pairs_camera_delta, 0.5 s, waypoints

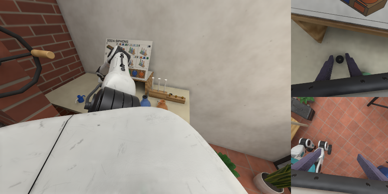R 257 429 -164, 0 78 62, 19 61 -77, 128. L -310 -75 918, -3 38 93, 100 -4 5, 42. Base. Head 79 38. Camera 533, 0 -78 -62

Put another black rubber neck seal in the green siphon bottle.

L: position x=+0 y=-14 z=-11 rotation rx=+0.0 ry=+0.8 rz=+0.6 grip=-26 | base forward=+0 left=+0 turn_left=+0.0
